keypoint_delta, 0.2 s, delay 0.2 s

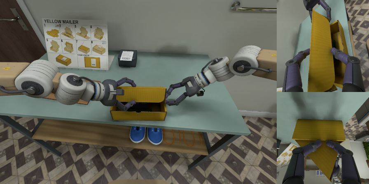R 127 431 360, -71 70 2, -3 0 -100, 12, tips 0 -12 143, 0 17 144. L -22 381 336, 69 59 43, -2 60 -80, 52, tips 0 30 145, 0 -39 146. Base. Head 0 47. Camera 520, 0 73 68, 100 0 0

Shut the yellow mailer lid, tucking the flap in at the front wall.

R501507501502501508501501494t500493502i500500501 L499525488499499503500507494t500493499i500521497 B500500500 E500500
